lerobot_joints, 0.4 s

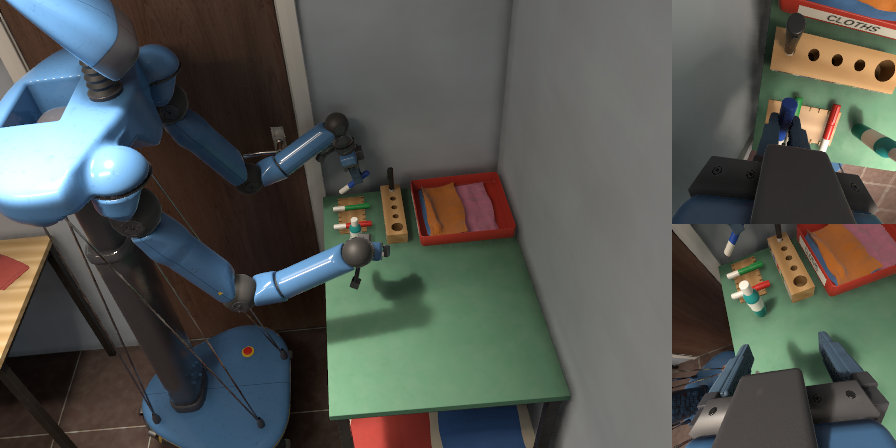R joints -6 20 89 43 -92 -64, 580 -9 928, 13 70 -71, 98 -19 0, 94. L joints 17 20 95 3 -104 -15, 568 349 897, 21 0 -98, 1 -100 0, 17. Torso joints 677. Base. Camera 582 -1229 2217, -5 72 -69, 99 -4 -11
{"right_j1.pos": -6.2, "right_j2.pos": 20.4, "right_j3.pos": 89.1, "right_j4.pos": 42.6, "right_j5.pos": -92.2, "right_j6.pos": -64.3, "right_grip.pos": 100, "left_j1.pos": 16.8, "left_j2.pos": 20.0, "left_j3.pos": 95.5, "left_j4.pos": 3.5, "left_j5.pos": -104.0, "left_j6.pos": -15.2, "left_grip.pos": 18, "t1.pos": 677.3, "forward.pos": 0.0, "left.pos": 0.0, "turn_left.pos": 0.0}

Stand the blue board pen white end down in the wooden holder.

{"right_j1.pos": -6.2, "right_j2.pos": 20.4, "right_j3.pos": 89.1, "right_j4.pos": 42.6, "right_j5.pos": -92.2, "right_j6.pos": -64.3, "right_grip.pos": 100, "left_j1.pos": 16.8, "left_j2.pos": 14.0, "left_j3.pos": 104.4, "left_j4.pos": 6.4, "left_j5.pos": -94.5, "left_j6.pos": -14.0, "left_grip.pos": 13, "t1.pos": 677.3, "forward.pos": 0.1, "left.pos": 0.1, "turn_left.pos": 0.0}
